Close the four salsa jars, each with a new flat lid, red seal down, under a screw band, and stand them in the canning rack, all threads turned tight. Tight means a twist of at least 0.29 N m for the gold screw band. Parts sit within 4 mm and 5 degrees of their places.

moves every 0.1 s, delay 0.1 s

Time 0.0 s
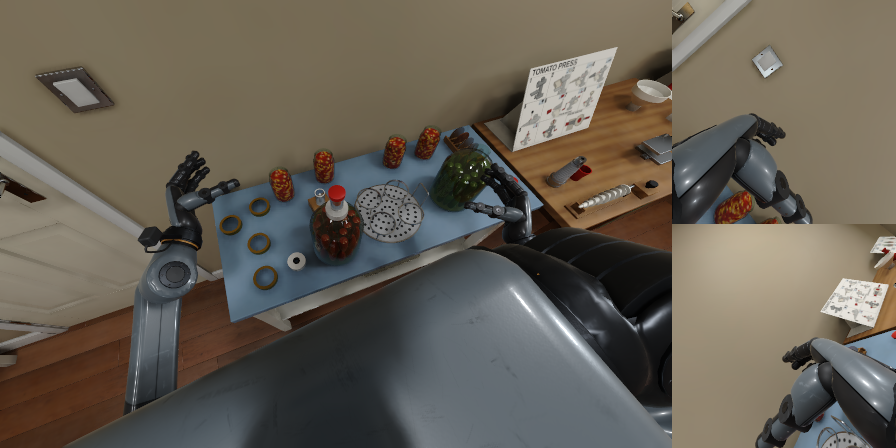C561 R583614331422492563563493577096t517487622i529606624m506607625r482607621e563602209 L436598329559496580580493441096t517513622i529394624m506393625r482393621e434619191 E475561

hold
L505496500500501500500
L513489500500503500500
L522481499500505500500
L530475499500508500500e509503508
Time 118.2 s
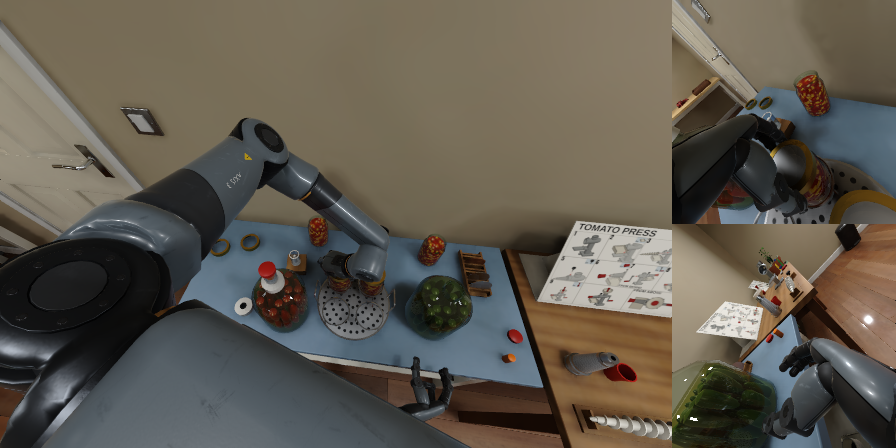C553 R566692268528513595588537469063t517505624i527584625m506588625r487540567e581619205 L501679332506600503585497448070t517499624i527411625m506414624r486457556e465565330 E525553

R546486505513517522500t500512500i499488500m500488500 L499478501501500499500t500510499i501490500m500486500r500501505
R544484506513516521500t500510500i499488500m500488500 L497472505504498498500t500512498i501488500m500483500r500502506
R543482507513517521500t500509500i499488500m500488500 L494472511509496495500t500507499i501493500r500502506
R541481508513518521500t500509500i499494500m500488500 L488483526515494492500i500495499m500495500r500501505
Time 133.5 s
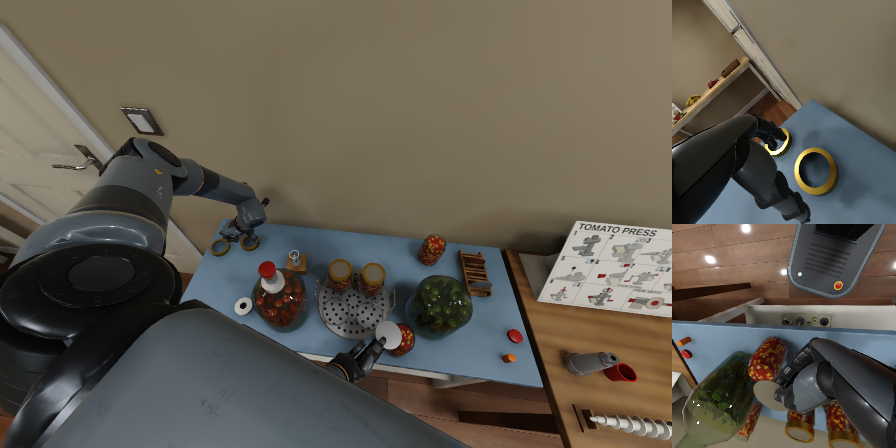C553 R527669279573510567493600494000t517541623i524555624m506554624r487542557e566624211 L411692372500600500598500478090t517507624i528400625m506400625r487460567e422569323 E525553

hold
R507505498498500499500 L502509506
R514510497497500497500 L504518511
R518513497497500497500 L504522511
R517513498498500497500 L503522510
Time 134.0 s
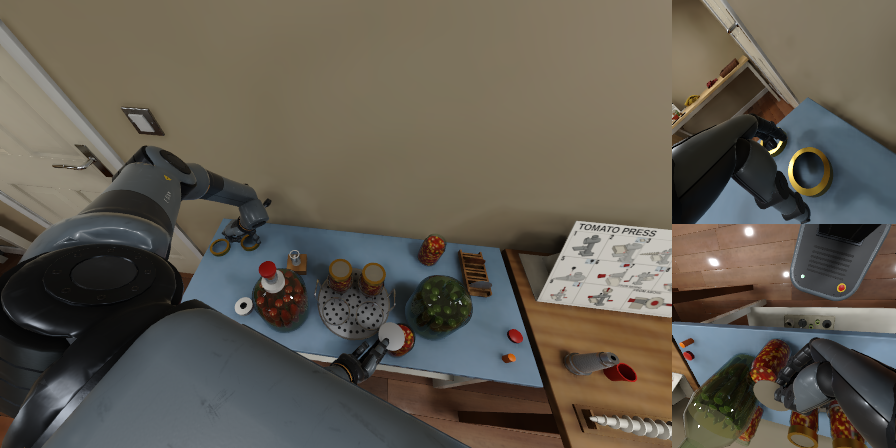C553 R530672279574510567495599491000t517541623i524555624m506553624r487542557e568624211 L412696375500600500598500478090t517507624i528400625m506400625r487460567e425574323 E525553

R512511498498500498500 L502520505
R506509499499500499500 L501516501
R503508499 L500509500
R501507500
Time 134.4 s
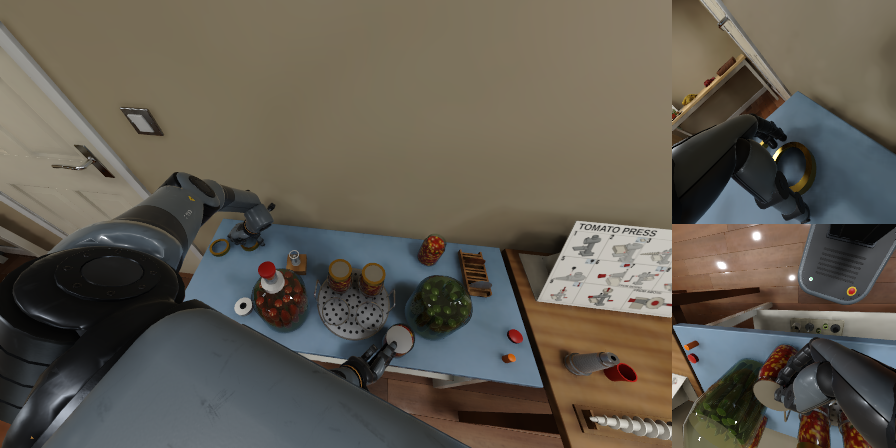C553 R536677278574510567498599489000t517541623i524555624m506553624r487542557e570623210 L412705377500600500598500478090t517507624i528400625m506400625r487460567e431585320 E525553

hold
hold
hold
hold
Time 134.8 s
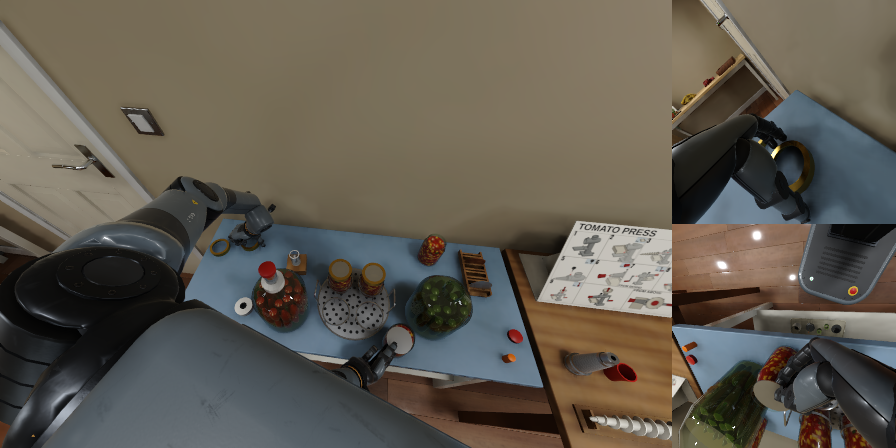C553 R536678278574509567498599489000t517541623i524555624m506553624r487542557e570623210 L413706377500600500598500478090t517507624i528400625m506400625r487460567e432586320 E525553

hold
L500500501
hold
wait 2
Rt503517493i499491496m500491495
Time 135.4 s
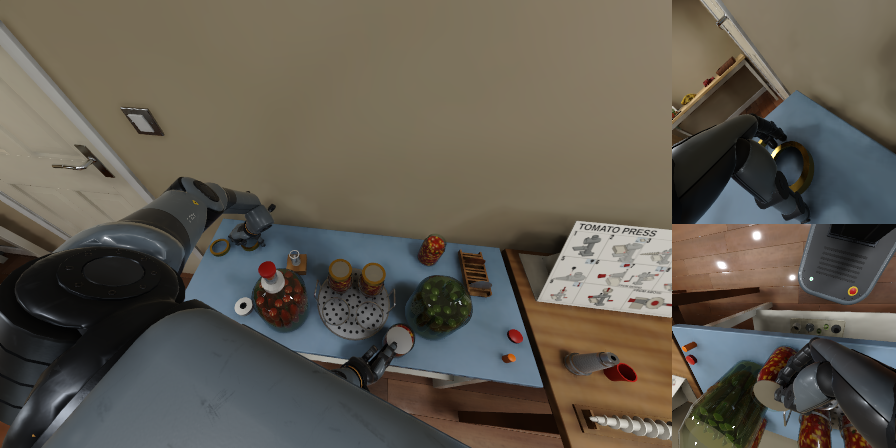C553 R536678278574509567498599489000t517541623i524555624m506553624r487542557e570623210 L413706377500600500598500478090t517507624i528400625m506400625r487460567e432586320 E525553

Rt500499500i500499500m500499500
Ri500501500m500501500
Rt500499500i500502500m500502500
Rt500499500i500502500m500502500
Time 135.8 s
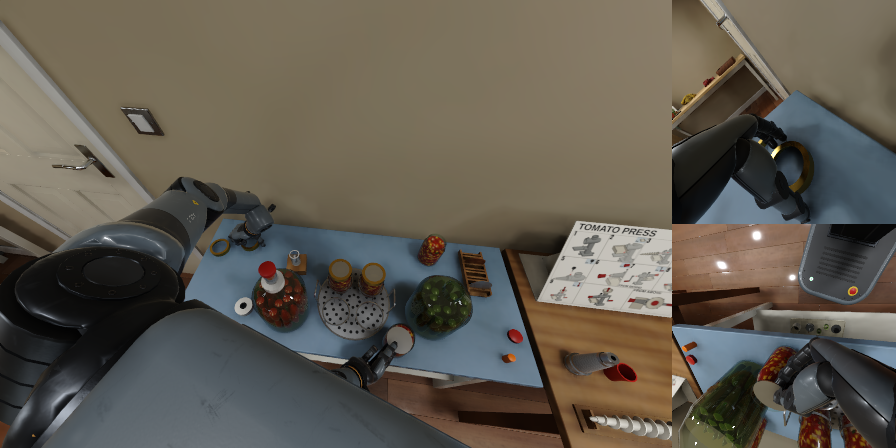C553 R536678278574509567498599489001t517538623i524556625m506555625r487542557e570623210 L413706377500600500598500478090t517507624i528400625m506400625r487460567e432586320 E525553

Rt500498500i500503500m500502500 L500500500
Rt500492500i501508500m500507500r500499503
Rt500493500r500498506
Ri500503500r500498506
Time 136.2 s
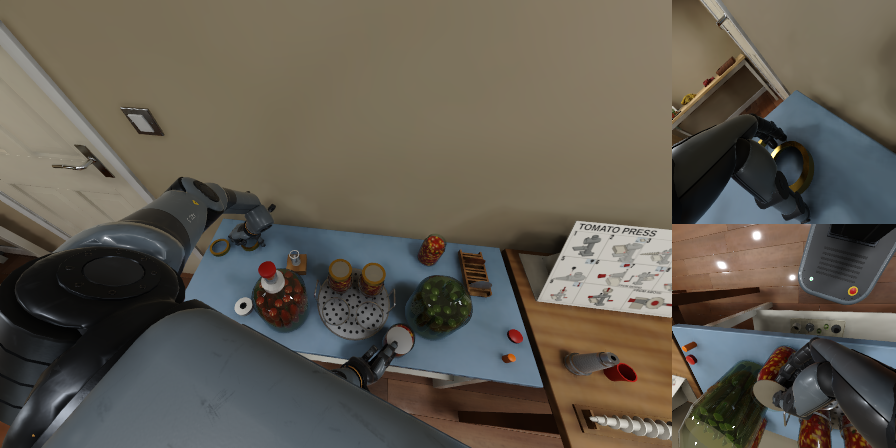C553 R536678278574509567498599489010t517534623i525562625m506560625r487541559e570623210 L412706377500600500598500478090t517507624i528400625m506400625r487460567e432586320 E525553

Rr500499506
R498500498
R494500494
R491500490
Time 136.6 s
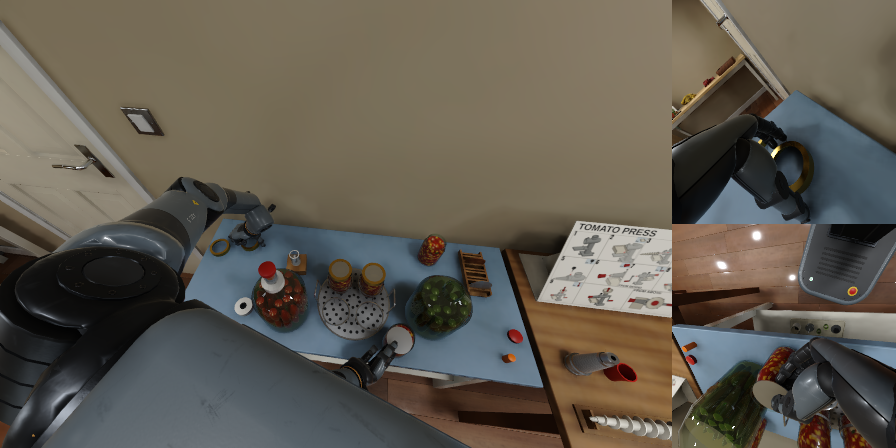C553 R535678277574509567498599489015t517531623i525563625m506563625r487540566e570623210 L412706377500600500598500478090t517507624i528400625m506400625r487460567e432586320 E525553

R490500490r500500501
R492498492501500501500
R496494495502501502500
R500491499502501503500
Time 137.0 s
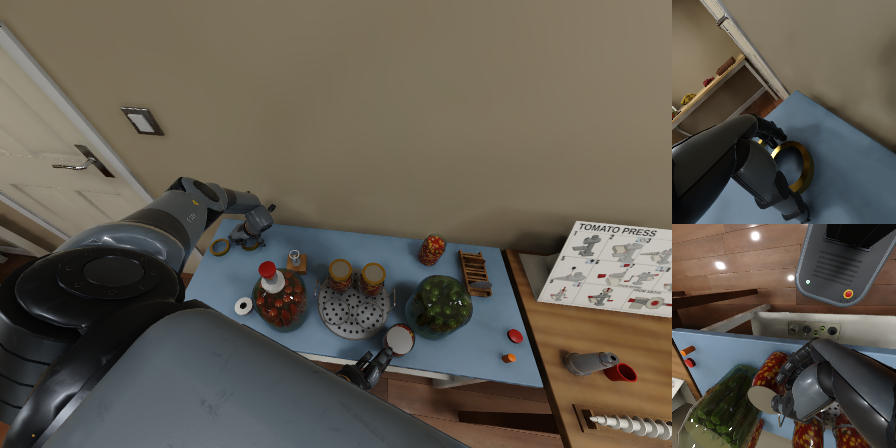C553 R532678273574509567497599490015t517531623i525563625m506563625r487540567e568624209 L413706377500600500598500478090t517507624i528400625m506400625r487460567e432586320 E525553

R502490501502500503500
R504492503502500502500
R506497505
R507500506501500501500
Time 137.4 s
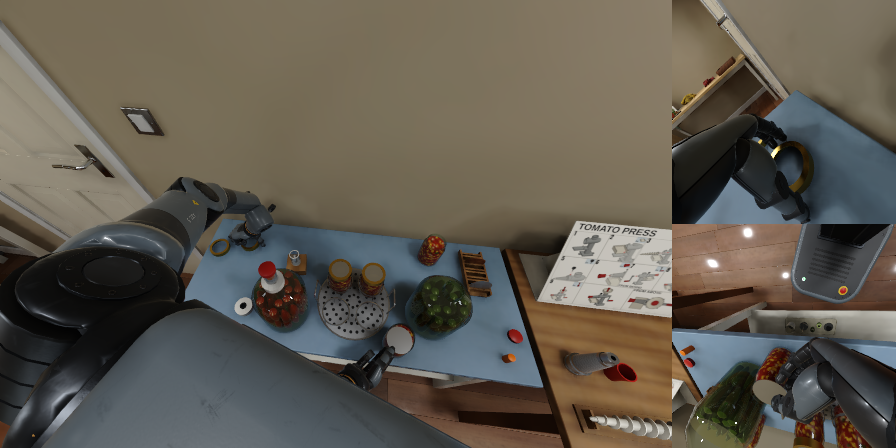C553 R533674274574510567493599492015t517531623i525563625m506563625r487540567e570623207 L412706377500600500598500478090t517507624i528400625m506400625r487460567e432586320 E525553

R506500505
R503499503
R499498499
R499497498
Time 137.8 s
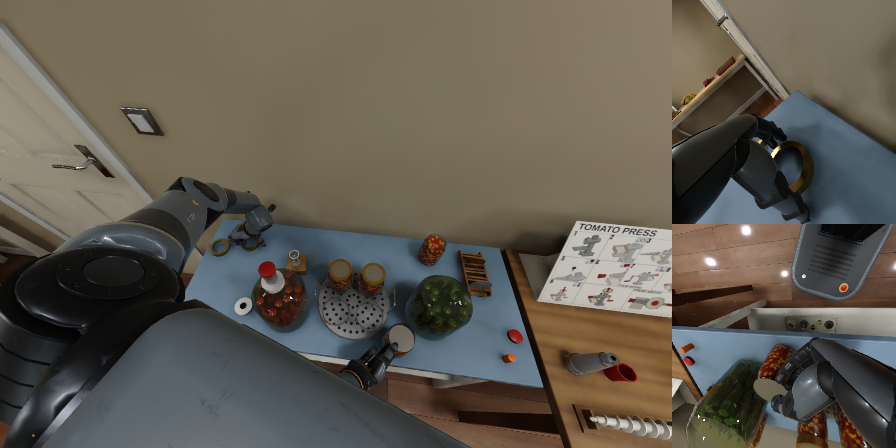C553 R535674276574511567492599493015t517531623i525563625m506563625r487540567e572623208 L412706377500600500598500478090t517507624i528400625m506400625r487460567e432586320 E525553

R501497500
R504499503
R506500506
R507500506
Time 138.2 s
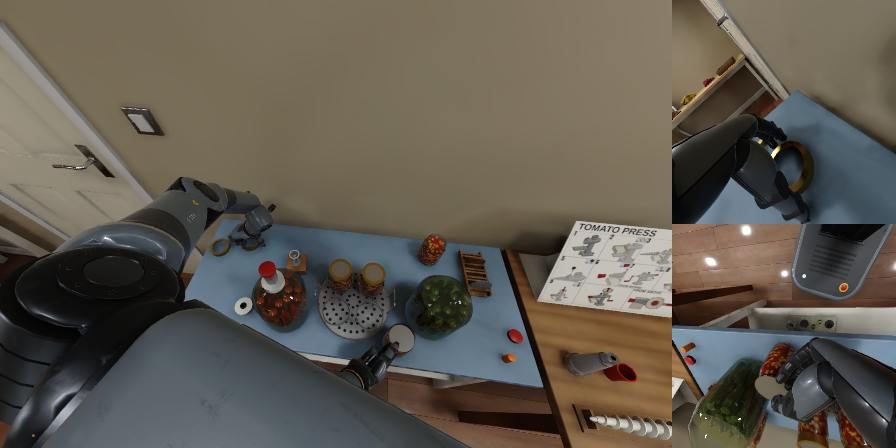C553 R536673277574511567492599493015t517531623i525563625m506563625r487540567e572623208 L413706377500600500598500478090t517507624i528400625m506400625r487460567e432586320 E525553

R505500504
R503500503
R502500502
R502500501
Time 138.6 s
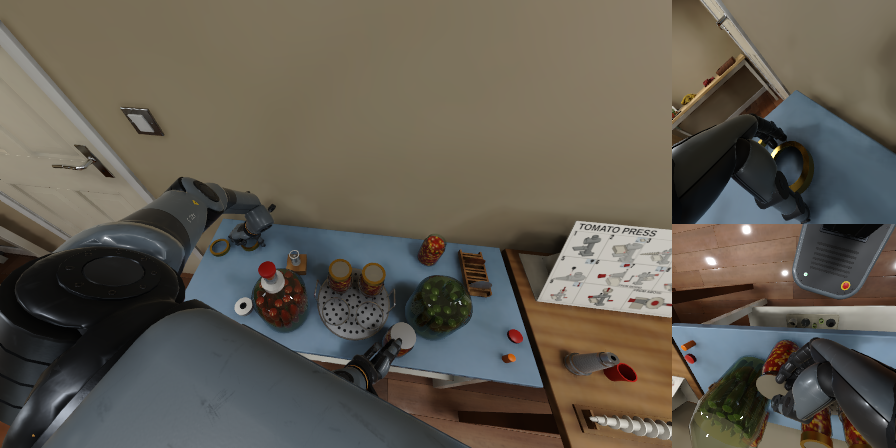C553 R537673278574511567492599493015t517531623i525563625m506563625r487540567e574622209 L412706377500600500598500478090t517507624i528400625m506400625r487460567e432586320 E525553

R501500501
hold
hold
hold
R492495492t500494500i501506500m500507500 Lt500494500i499506500m500505500
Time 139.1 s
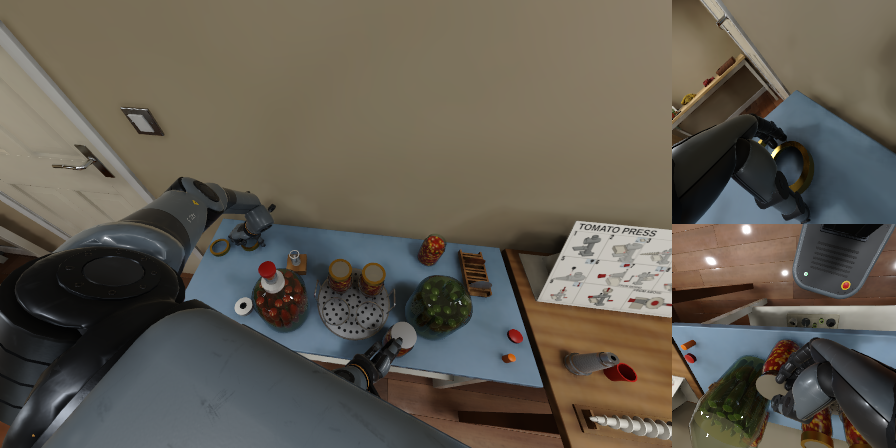C553 R538673279574511567492599493015t517531623i525563625m506563625r487540567e574622209 L413706377500600500598500478090t517507624i528400625m506400625r487460567e432586320 E525553

R486491485499499499500t500488500i501511500m500515499 Lt500488500i499512500m500511500
R492494482495492495500t500484500i501515500m500516500 Lt500489500i499512500m500511500
R506501481492485491500t500483500i502517500m500516500 Lt500489500i499512500m500512500
R524508479490479490500t500482500i502517500m500515500 Lt500501500i500499500m500512500
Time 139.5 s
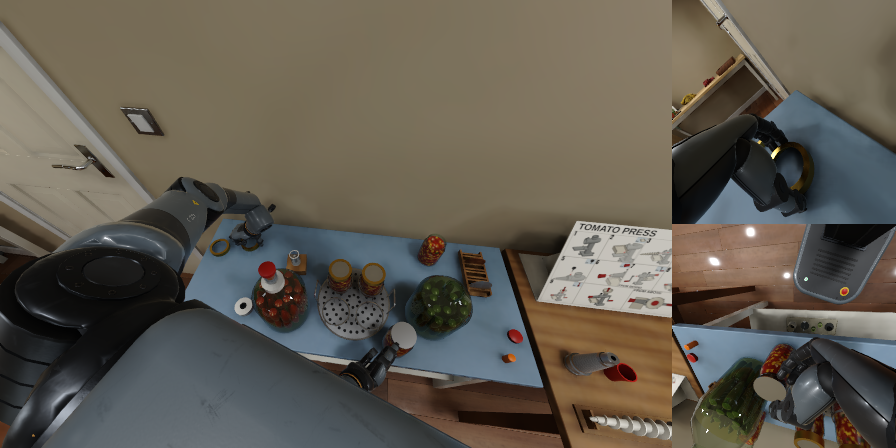C553 R534671274570511570496599489038t517520623i526574625m506576624r487540567e574622207 L413706377500600500598500478070t517497624i527411625m506410625r487460567e432586320 E525553

R535512479489475491500t500482500i502517500m500516500 Lt500492500i500503500m500502499
R532511483491475489500t501485500i502516500m500517500 Lt501475499i499509500m500506499r500500498
R523509487494476485500t500486499i501513499m500514500e531481505 Lt502460495i499517499m500512497r500500497
R514506491496478482500m500509500 Lt503461494i499519499m500517497r500500497
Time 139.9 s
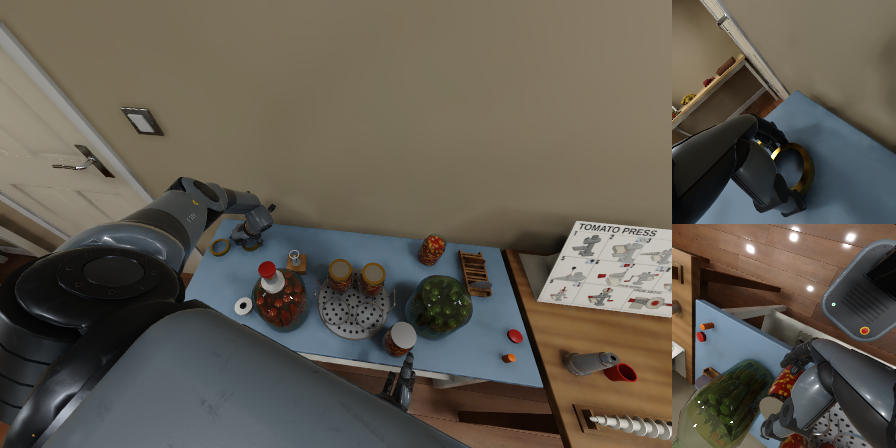C553 R545676265540513591521595477087t517496624i528599625m506599625r487540567e593612205 L412706377500600500598500478066t516495624i527412625m506412625r487460565e431586320 E525553

R509504494498480479500i500503499 L498499500t504461493i498521498m500519496r500500497
R505504497499481477500 L499491500r500500497
R502504498499482476500i500501500 L501480500500499500500r500500497
R500503499499484476500 L504469499501496501500r500500497
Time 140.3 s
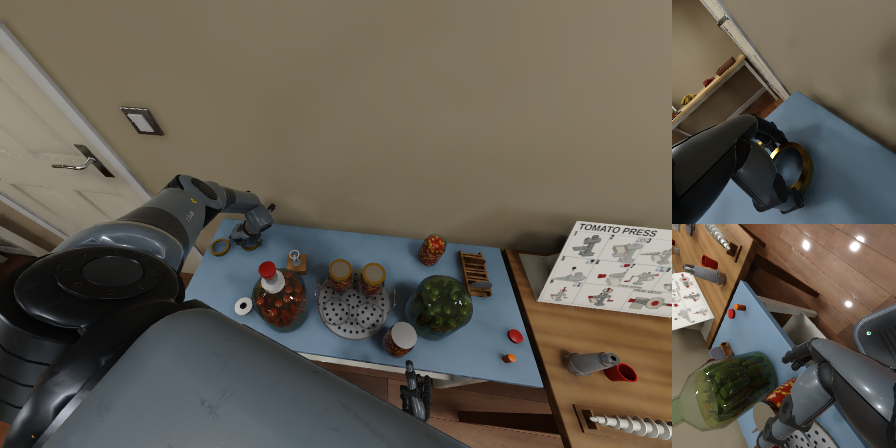C553 R549677263517508598553584484096t517489623i529604624m506605625r487540567e597610207 L413704377500600500598500478065t516494624i527412625m506412625r487460562e431584320 E525553

R499503501499485475500 L510462496503494502500
R497503502499486474500e492506505 L522461491507491505500t505462493r500499497e499461512
R496504503499487473500e490507498 L534463487510489507500
R496506502498488473500e488508492 L544467484512489508500
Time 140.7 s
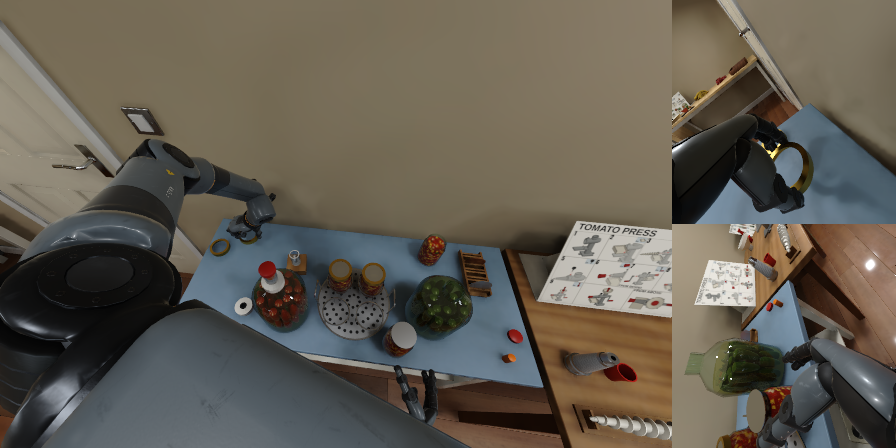C553 R548679264496507600582557499096t516489623i529605624m506605625r487540567e595612210 L418689375496600506599504487065t516494624i527412625m506412625r487459559e427568325 E525553

R497508502498490474500e489507496 L549472481513488509500r500499499
R495509501498490475500e488507499 L554477480514487509500
R494509500497491477500e489506496 L554481480514486508500
R494508500497493482500e492504496 L556484478514485507500
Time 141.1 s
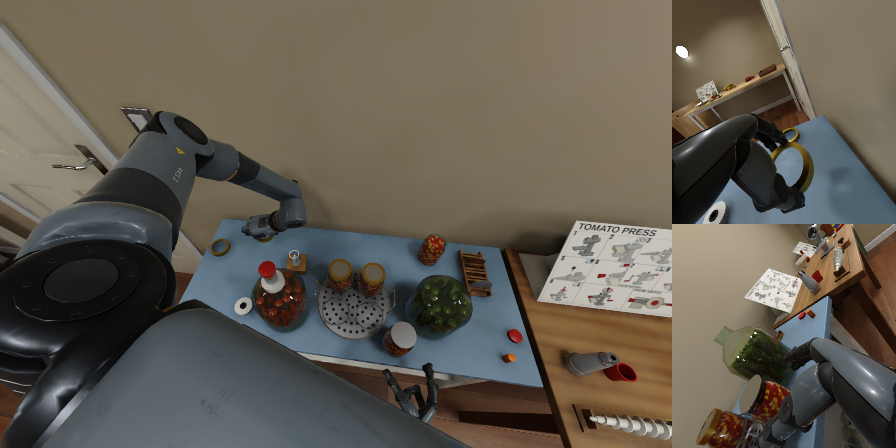C553 R545682265484514598597519513096t516489623i529605624m506605625r487540567e589615209 L437676368482595524598517507065t517494624i527412625m506412624r487458557e436562330 E525553

R496506499498495488500 L557486477513483505500
R498503499499497494500 L556488475512481503500
L555489473510480501500
L554491472509479499500
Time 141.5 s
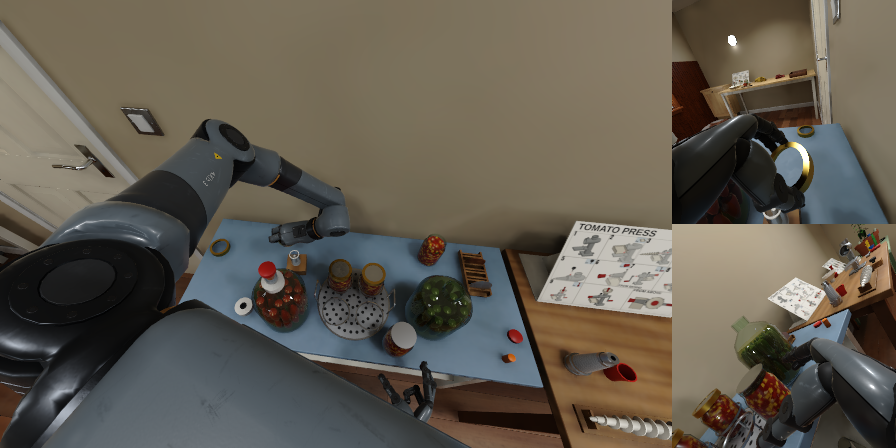C553 R543685264480521596598500521096t516489623i529605624m506605625r487540567e586617208 L461669359467587536591521535065t517494624i527412625m506412624r486458557e452567331 E525553

L552492470508478497500
L550493468506476495500
L548493466505475493500
L546495464504475491500
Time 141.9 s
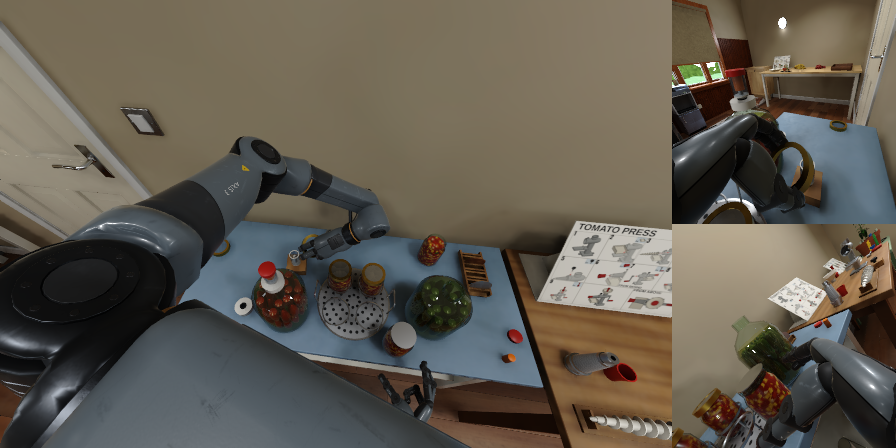C553 R543685264480521596598500521096t516489623i529605624m506605625r487540567e587617208 L484665346458584533574512566065t517494624i527412625m506412624r486458557e464573328 E525553

L544495463503474490500
L542496461502474488500
L540497460502474487500
L540497458501474486500
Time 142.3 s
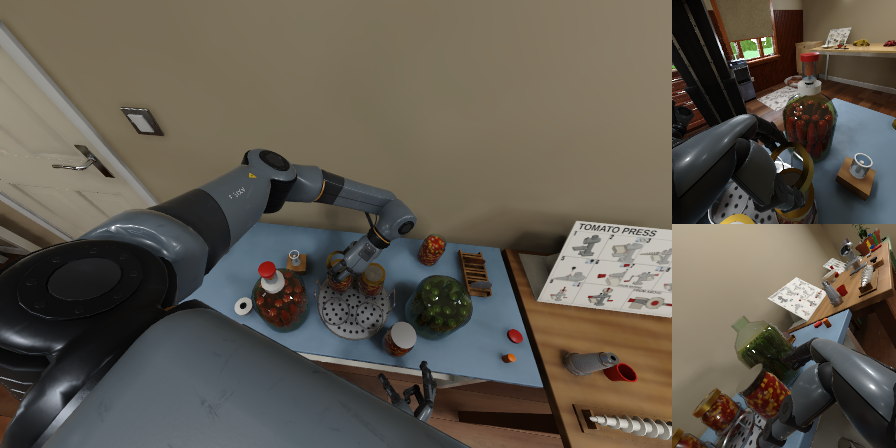C553 R543685264480521596598500521096t516489623i529605624m506605625r487540567e586617208 L504663329459589521544499590065t517494624i527412625m506412624r486458557e467577326 E525553

L538498457500475485500
L538500456499475485500
L536501456499476485500
L536503454499476484500
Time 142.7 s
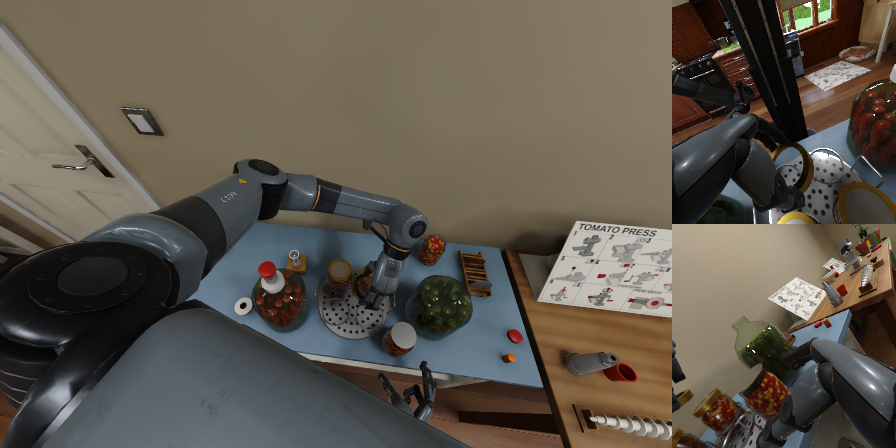C553 R543685264480521596598500521096t516489623i529605624m506605625r487540567e587617208 L522662310472596508506493600065t517494624i527412625m506412624r486458557e463581325 E525553

L534506455499476483500
L531510459499477484500
L526514465499479487500
L517517478500485491500
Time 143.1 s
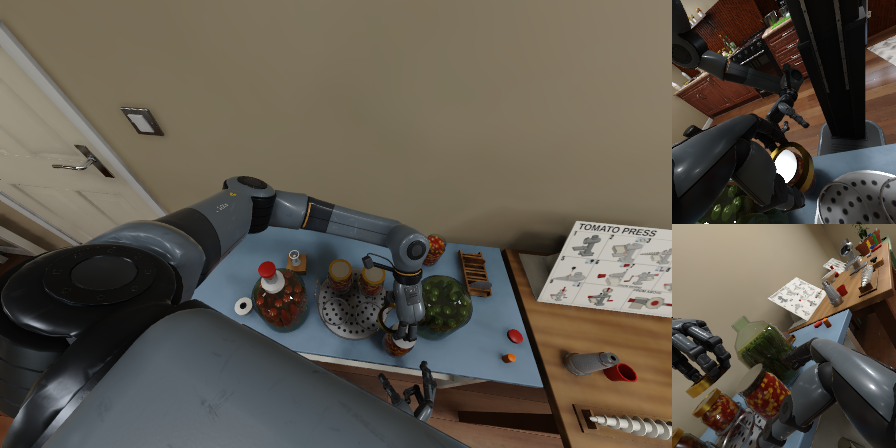C553 R543685264480521596598500521096t516489623i529605624m506605625r487540567e587617208 L538665290492600501469497595065t517494624i527412625m506412624r486458557e457588322 E525553

L508518490500491495500
L502512496500496497500
hold
hold
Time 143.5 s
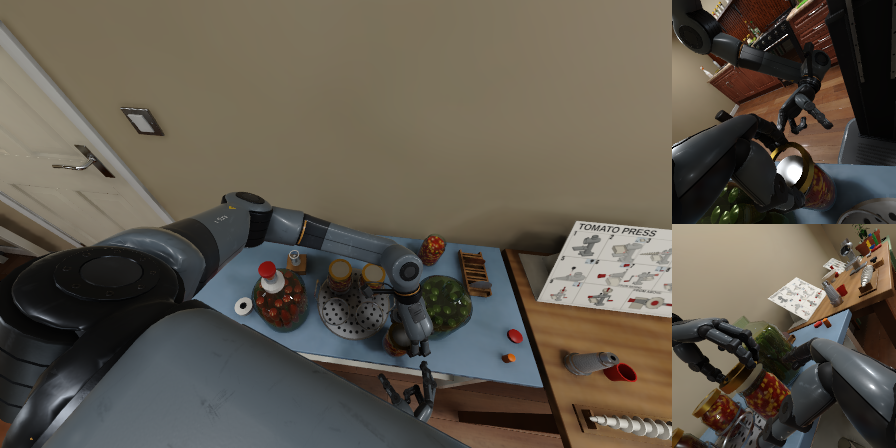C553 R543685264480521596598500521096t516489623i529605624m506605625r487540567e587617208 L543671284499600500454500589065t517494624i527412625m506412624r486458557e455594319 E525553

L500500500
R501501501
R504505510
R508510521
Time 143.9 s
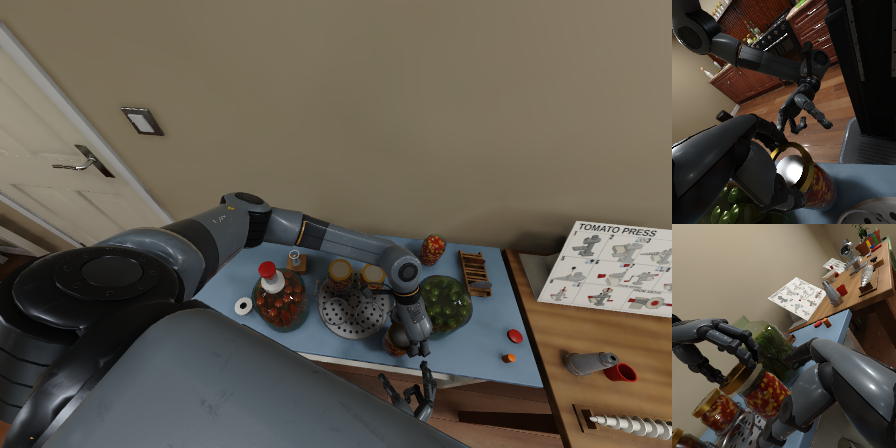C553 R543686265480521596598500521096t516489623i529605624m506605625r487540567e587617208 L543671284500600500454500589065t517494624i527412625m506412624r486458557e455594319 E525553

R509513527
R508513529
R504512528
R500511526
